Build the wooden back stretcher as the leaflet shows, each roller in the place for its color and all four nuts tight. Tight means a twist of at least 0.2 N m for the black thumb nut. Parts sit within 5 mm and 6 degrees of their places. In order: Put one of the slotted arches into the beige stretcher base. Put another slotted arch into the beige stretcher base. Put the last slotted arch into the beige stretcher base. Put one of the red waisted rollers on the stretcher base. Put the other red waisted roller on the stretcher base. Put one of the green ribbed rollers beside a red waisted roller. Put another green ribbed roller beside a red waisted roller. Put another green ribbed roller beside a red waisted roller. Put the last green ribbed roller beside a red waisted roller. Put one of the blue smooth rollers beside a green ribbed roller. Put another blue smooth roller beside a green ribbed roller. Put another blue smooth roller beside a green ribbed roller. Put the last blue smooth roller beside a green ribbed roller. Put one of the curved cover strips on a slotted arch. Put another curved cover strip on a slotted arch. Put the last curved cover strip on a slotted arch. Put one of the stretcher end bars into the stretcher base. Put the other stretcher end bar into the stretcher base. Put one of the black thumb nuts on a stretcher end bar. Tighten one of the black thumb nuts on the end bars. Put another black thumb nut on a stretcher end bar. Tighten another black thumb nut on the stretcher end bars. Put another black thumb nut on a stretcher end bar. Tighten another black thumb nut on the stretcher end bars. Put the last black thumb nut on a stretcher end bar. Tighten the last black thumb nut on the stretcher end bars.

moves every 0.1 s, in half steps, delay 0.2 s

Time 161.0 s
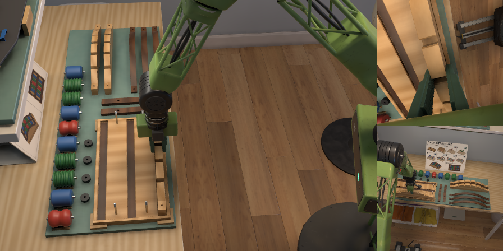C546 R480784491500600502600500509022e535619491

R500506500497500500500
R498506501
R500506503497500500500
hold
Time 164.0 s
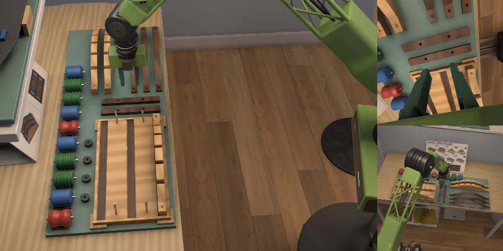C546 R452773557500600500600500509036e531630534

R460500594
R461500592
R461500592
R461502595
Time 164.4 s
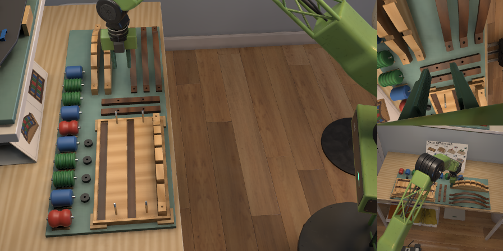C546 R444772578500600500600500509036e528639546

R461500595
R461500592
R463500591
R463504586
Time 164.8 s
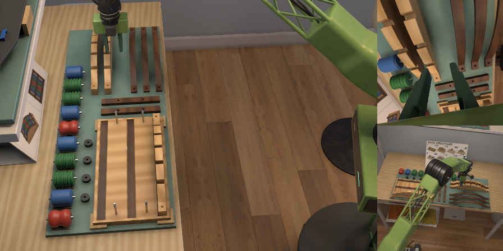C546 R435772599500600500600500509036e524652558

R472516568
R481524546
R490518523
hold
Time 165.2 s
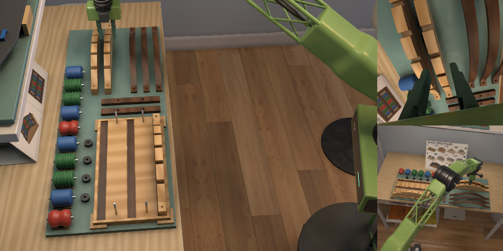C546 R429775616501600500600499509036e521665567

R500498500
hold
R500504500500500500493
R498522501
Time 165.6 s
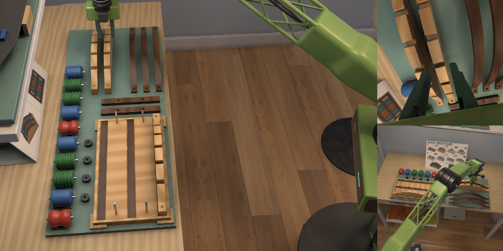C546 R428776618500600500600500509036e520666567

R497540500
R497548500
R500540500
R500532500
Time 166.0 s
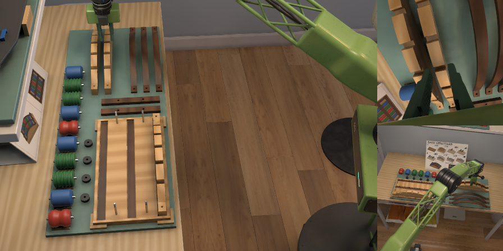C546 R427782618500600500600500509029e519670568

R500524500
R500512500
hold
hold
